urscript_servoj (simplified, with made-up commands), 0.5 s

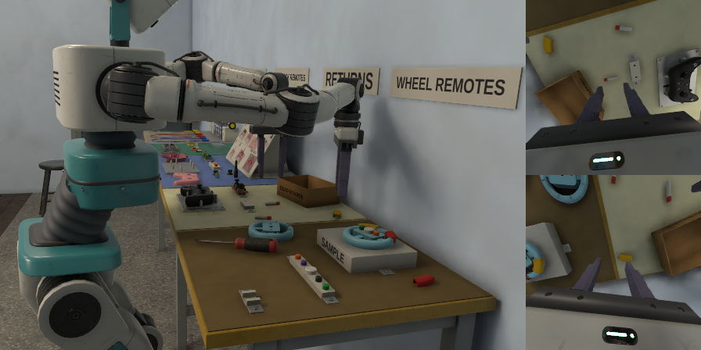R joints 84 17 -73 55 -104 99 -113, 601 -156 89, -1 0 -100, 52 86 -1, 57. L joints 101 15 -102 81 -78 83 -41, 495 43 95, 0 0 -100, -96 27 0, 48. Torso joints 312. Base. Camera -132 -1104 379, 45 86 -22, 89 -46 4
right: servoj([1.4581, 0.2975, -1.2730, 0.9577, -1.8111, 1.7318, -1.9735])
right: rq_move(141)
left: servoj([1.7604, 0.2602, -1.7816, 1.4166, -1.3609, 1.4468, -0.7183])
left: rq_move(159)
set_torso([0.312])
set_base([0.000, 0.000, 0.0000])

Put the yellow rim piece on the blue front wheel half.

right: servoj([1.4310, 0.1042, -1.3087, 0.6137, -1.8538, 1.6005, -2.0559])
set_base([0.000, 0.000, 0.0003])
